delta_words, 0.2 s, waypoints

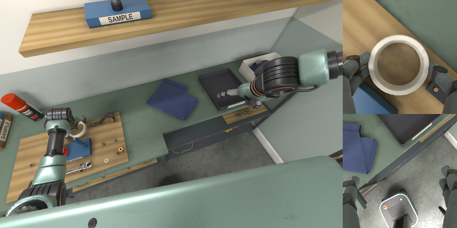R 272 447 348, 5 91 41, 96 7 -27, 126, tips 0 -75 146, 12 74 147, -12 74 147. L -535 709 346, -31 93 20, 53 0 85, 88, tips 0 52 146, 12 -53 147, -12 -53 146. Base. Camera 1574, 0 85 53, 100 0 0

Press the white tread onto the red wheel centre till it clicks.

R near 1 L left 3 up 34 near 9 cw 1 close 15t500459492i500534496m500534497 B500500500
